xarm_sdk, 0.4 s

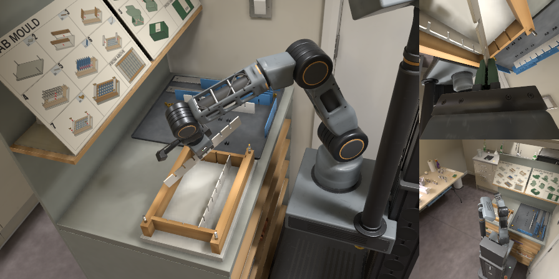R 430 198 179, 0 -41 -91, 84 -49 22, 2. Base. Camera 18 934 968, 34 -66 -67, -92 -37 -10
arm.set_servo_cartesian([429.7, 197.8, 179.2, 166.3, 19.9, 55.1])
arm.set_gripper_position(20)
base.move(0.0, 0.0, 0.0)

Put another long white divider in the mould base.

arm.set_servo_cartesian([428.4, 228.9, 165.8, 179.1, 7.7, 80.8])
arm.set_gripper_position(0)
